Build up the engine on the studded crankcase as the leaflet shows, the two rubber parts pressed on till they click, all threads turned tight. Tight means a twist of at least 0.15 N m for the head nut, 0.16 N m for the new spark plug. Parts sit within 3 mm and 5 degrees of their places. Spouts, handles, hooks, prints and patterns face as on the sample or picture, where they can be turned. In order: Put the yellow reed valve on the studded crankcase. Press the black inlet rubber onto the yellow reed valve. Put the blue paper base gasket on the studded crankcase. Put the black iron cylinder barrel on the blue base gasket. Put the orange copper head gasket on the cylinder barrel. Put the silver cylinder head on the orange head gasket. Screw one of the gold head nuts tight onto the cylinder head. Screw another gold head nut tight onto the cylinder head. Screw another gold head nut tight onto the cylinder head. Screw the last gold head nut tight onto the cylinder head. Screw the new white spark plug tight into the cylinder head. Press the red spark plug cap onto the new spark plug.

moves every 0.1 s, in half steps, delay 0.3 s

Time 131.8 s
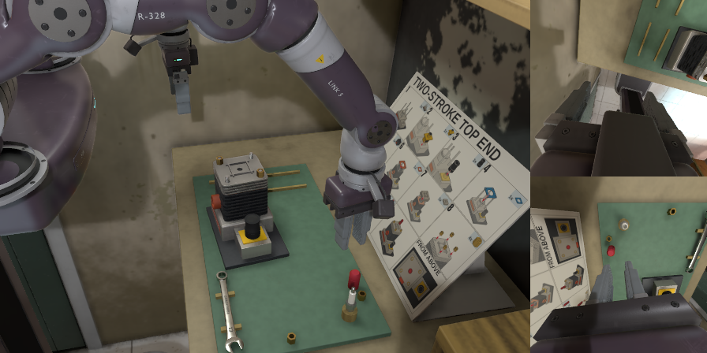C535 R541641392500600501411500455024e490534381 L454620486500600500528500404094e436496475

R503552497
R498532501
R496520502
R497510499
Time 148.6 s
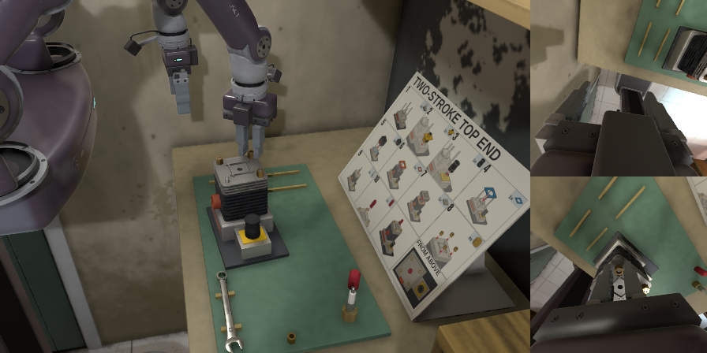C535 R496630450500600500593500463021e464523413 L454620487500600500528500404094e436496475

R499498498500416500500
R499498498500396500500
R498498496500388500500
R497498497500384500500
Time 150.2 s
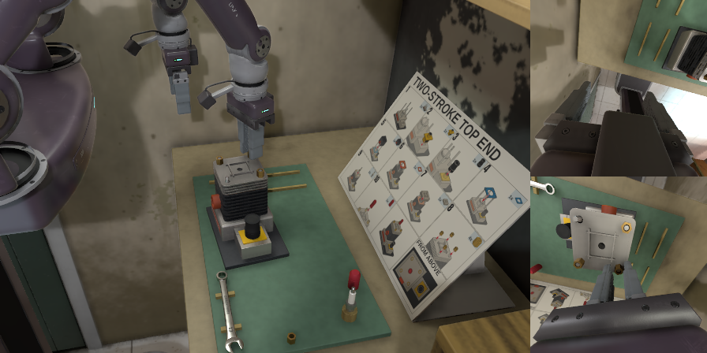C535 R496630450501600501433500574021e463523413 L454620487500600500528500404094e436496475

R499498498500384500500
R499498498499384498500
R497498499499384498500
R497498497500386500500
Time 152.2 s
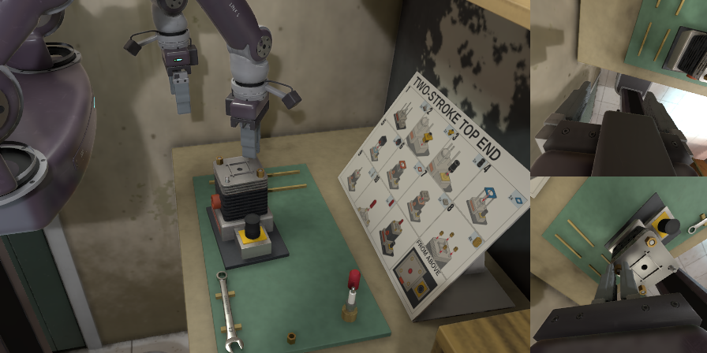C535 R496630450500600501460501408012e464523413 L454620487500600500528500404094e436496475

R499500498501616497500
R499500498501616497500
R499500498500616500500
R499500498500616500500
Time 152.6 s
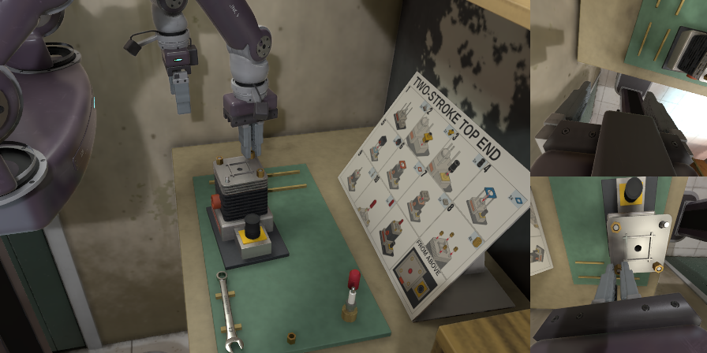C535 R496630450500600501405500469012e464523413 L454620486500600500528500404094e436496475

R498500496500614500500
R498500496500616500500
R498500496500616500500
R498500496499616498500
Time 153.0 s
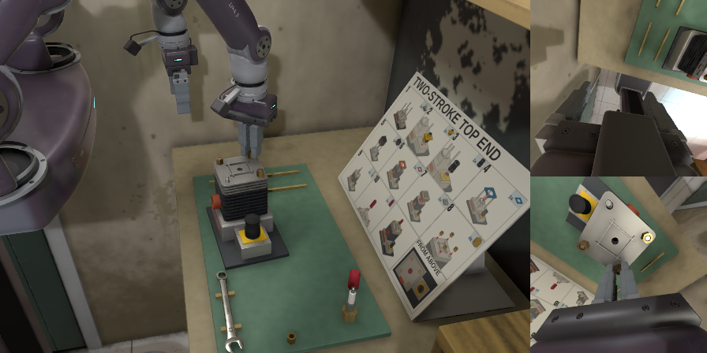C535 R496630450501600501415500552012e464523413 L454620486500600500528500404094e436496475

R498500496499616498500
R498500496500616500500
R497500497500616500500
R497500499500616500500
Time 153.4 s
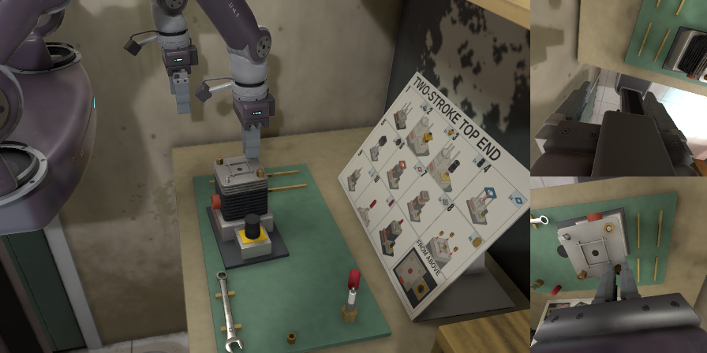C535 R496630450501600500483500599012e464523413 L454620487500600500528500404094e436496475

R497500499500616500500
R497500499500616500500
R497500499500616500500
R497500499500616500500
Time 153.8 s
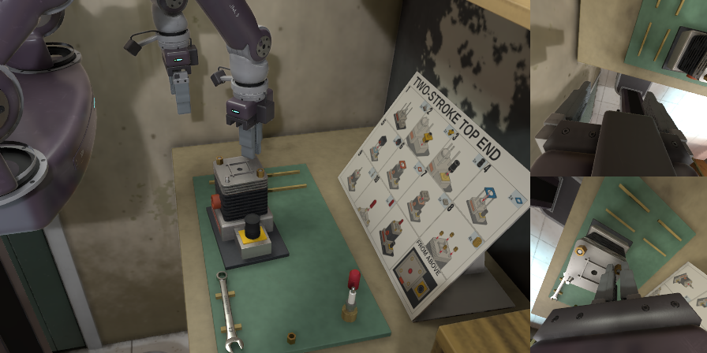C535 R496630450501600500563500577012e464523413 L454620486500600500528500404094e436496475

R499500498499602498500
R499500498499580498500
R499500498499552498500
hold
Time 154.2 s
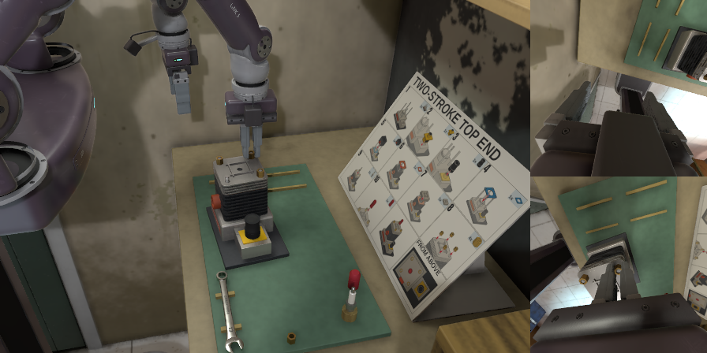C535 R496630450500600500600500503012e464523413 L454620486500600500528500404094e436496475

hold
R499500498499500498500
hold
hold
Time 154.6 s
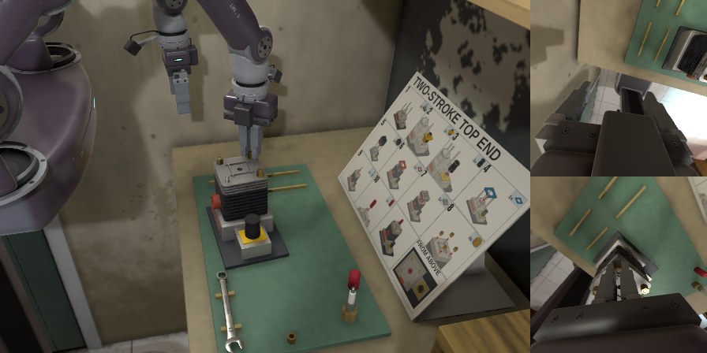C535 R496630450500600500593500463012e464523413 L454620486500600500528500404094e436496475

R497500499499498498510
R497500499499498498509
R498498496500500500500
hold
R498498496502480499500
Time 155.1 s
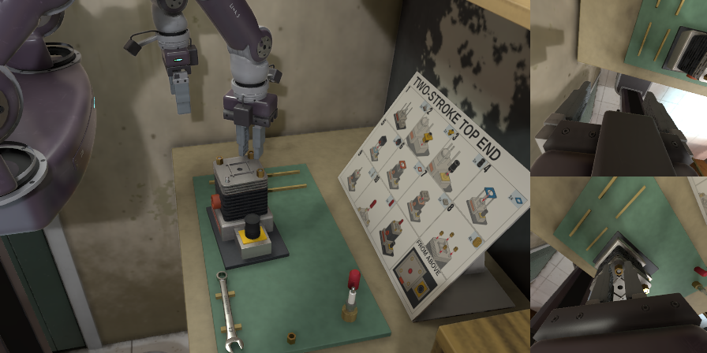C535 R496631450500600500593500463022e464523414 L454620487500600500528500404094e436496475

R499498498500446500500
R499498498500416500500
R499498498500396500500
R497498497500388500500
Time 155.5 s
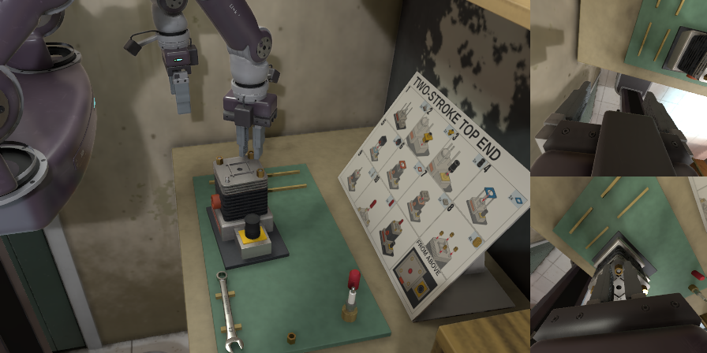C535 R496631450500600500596500473021e464523413 L454620486500600500528500404094e436496475

R497498499500384500500
R499498498500384500500
R499498498500384500500
R498498496500384500500
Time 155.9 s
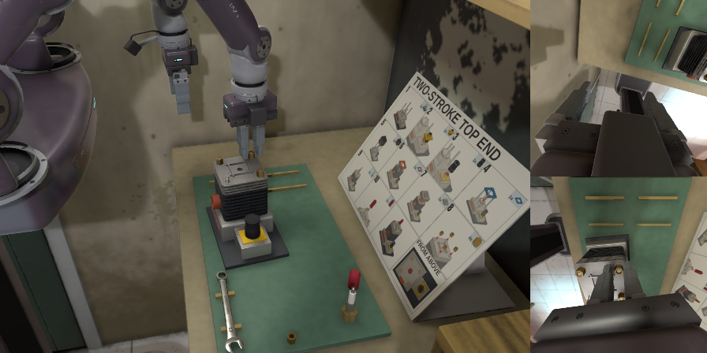C535 R496630450500600500588500547021e464523414 L454620487500600500528500404094e436496475

R498498496500384500500
R499498498501386502500
R499498498501386502500
R499498498500384500500
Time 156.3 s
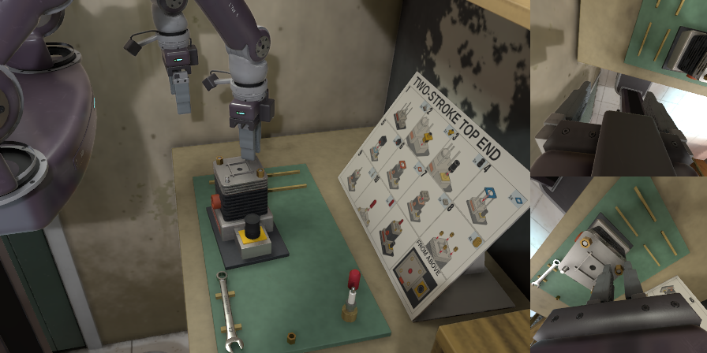C535 R496630450501600500522500598021e463523414 L454620487500600500528500404094e436496475

R499498498500384500500
R499498498500384500500
R499498498500384500500
R497498497500384500500
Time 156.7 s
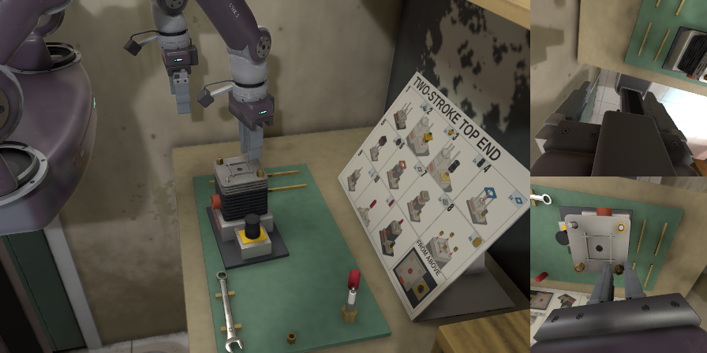C535 R496630450501600500441500581021e464523413 L454620487500600500528500404094e436496475

R497498497500384500500
R499498498500384500500
R499498498500384500500
R499498498500384500500
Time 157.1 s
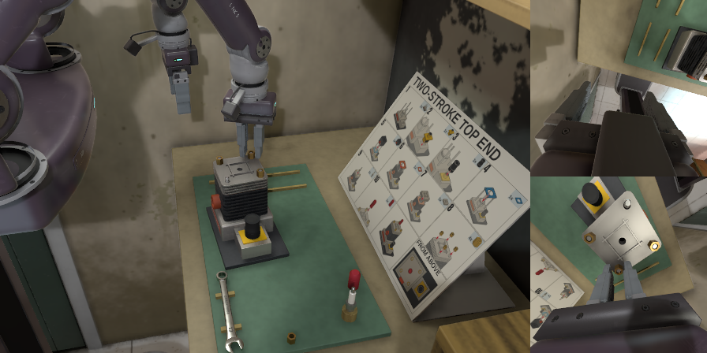C535 R496630450501600501400501509021e464523413 L454620487500600500528500404094e436496475

R497498497500384500500
R497498497500384500500
R498500496500384500500
R499500498500398500500
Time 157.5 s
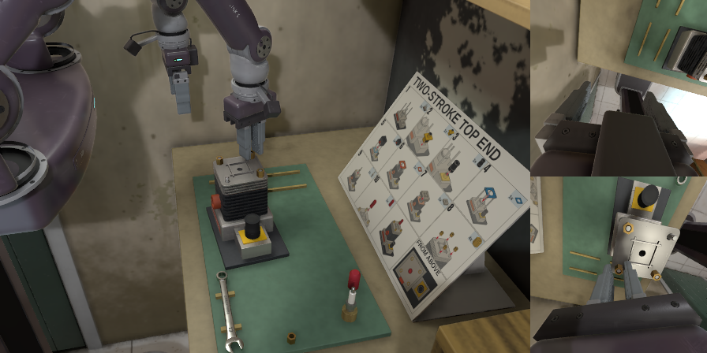C535 R496630450500600501428501430021e464523413 L454620487500600500528500404094e436496475

R499498498502420499500
R499498498502448499486
R498498496500478500500
hold
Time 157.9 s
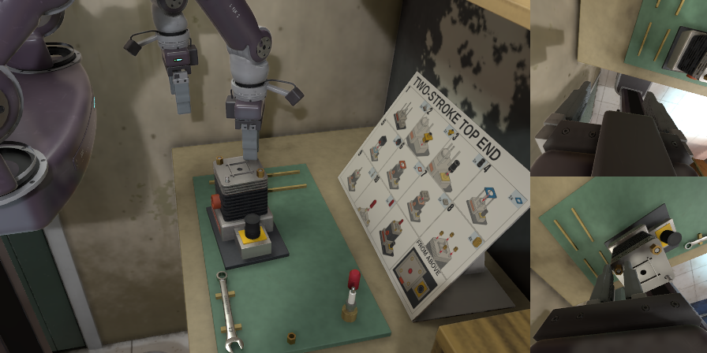C535 R496630450500600500498500400021e464523414 L454620487500600500528500404094e436496475

hold
R499498498500520500500
R499498498500554500500
R499498498500584500500
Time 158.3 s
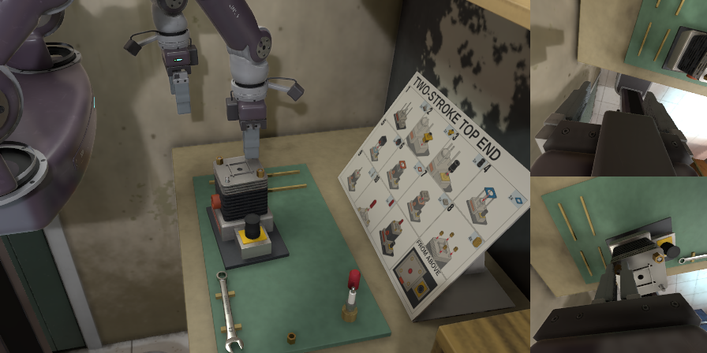C535 R496630450500600501514501401012e464523413 L454620487500600500528500404094e436496475

R499498498500602500500
R499498498500612500500
R499498498500616500500
R499498498500616500500
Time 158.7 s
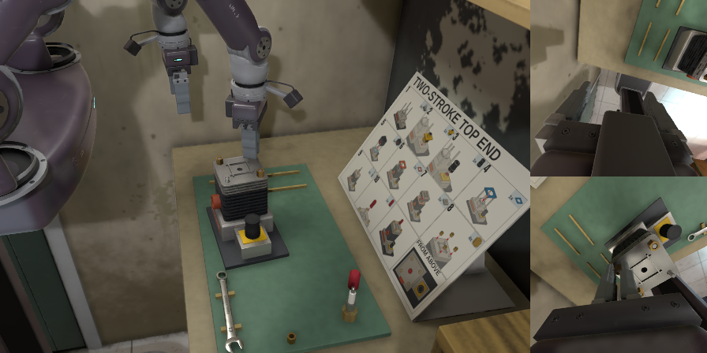C535 R496630450500600501470501405012e464523413 L454620486500600500528500404094e436496475

R499498498500616500500
R499498498500616500500
R499498498500616500500
R499498498499616498500
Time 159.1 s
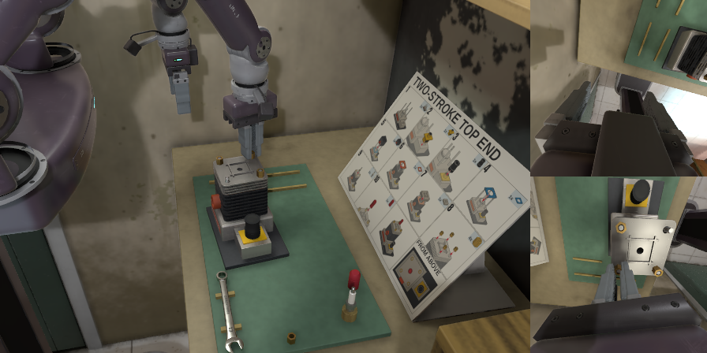C535 R496630450500600501409501460012e464523413 L454620487500600500528500404094e436496475

R499498498499616498500
R499498498499614498500
R499498498499614498500
R499498498499616498500
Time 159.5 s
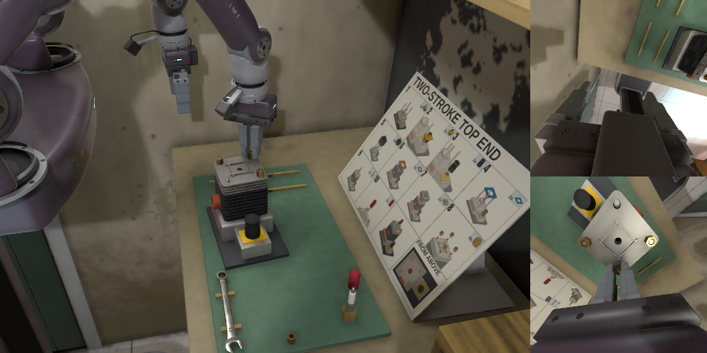C535 R496631450500600501410500543012e464523413 L454620486500600500528500404094e436496475

R499498498499616498500
R499498498499616498500
R499498498499616498500
R498498496499616498500
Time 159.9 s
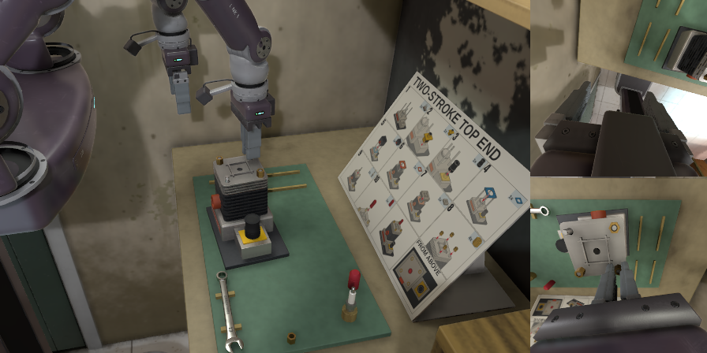C535 R496631450500600500473500596012e464523413 L454620486500600500528500404094e436496475

R498498496499616498500
R498498496500616500500
R499498498500616500500
R499498498500616500500
